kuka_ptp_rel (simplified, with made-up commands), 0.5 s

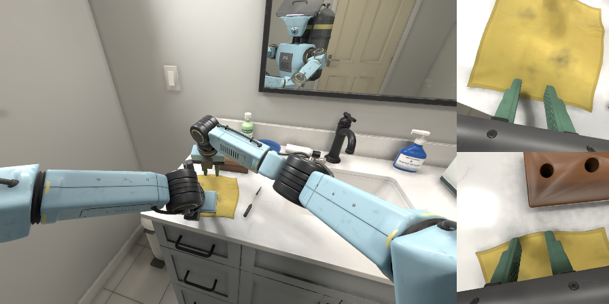R joints 64 21 -51 58 41 -90 58, 630 -261 23, 22 -14 -96, -56 -83 -1, 33. L joints 94 -7 -115 81 -116 49 -109, 483 -160 31, 45 -30 -84, -55 -83 0, 32. Torso joints 287. Camera 100 -43 471, 74 -41 -53, -48 -88 0

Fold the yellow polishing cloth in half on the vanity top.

R: PTP_REL {A1 -0.56, A2 -0.47, A3 0.01, A4 -1.60, A5 -0.09, A6 1.33, A7 -0.60}
R: GRIP(24.0)
L: PTP_REL {A1 -1.94, A2 -0.66, A3 -1.15, A4 -1.56, A5 -1.54, A6 -1.03, A7 0.50}
L: GRIP(23.8)
